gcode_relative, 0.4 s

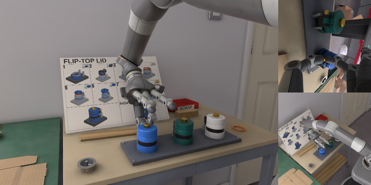R 564 2 64, -71 12 -69, -68 12 72, 2, tips 0 -14 158, 30 115 165, 0 11 160, -30 113 166. Base. Camera 93 319 303, 84 -50 -22, -51 -86 0

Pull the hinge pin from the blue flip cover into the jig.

G91 G1 X1.5 Y0.3 Z1.7 A0.0 B0.0 C0.0 S5.8
M100 (thumb) 0.0 -8.9 3.0
M100 (index) 0.0 3.6 -3.5
M100 (middle) 0.0 10.1 4.1
M100 (ring) 0.0 6.7 -4.3
